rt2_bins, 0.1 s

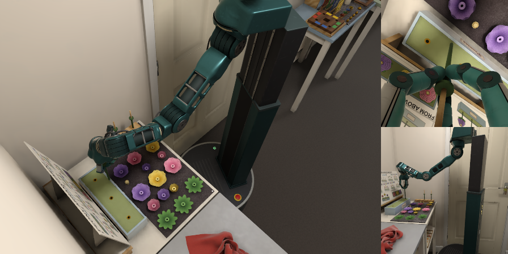R 614 154 218, 13 -7 -99, -52 84 -13, 3, tips 0 -8 152, 9 5 152, -9 5 152. Base. Camera 535 765 1249, -23 -53 -81, -94 34 5

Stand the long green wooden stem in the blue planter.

0 128 144 128 130 128 140 255 128 128 128 128 128 128 128 128 128 128 128 128
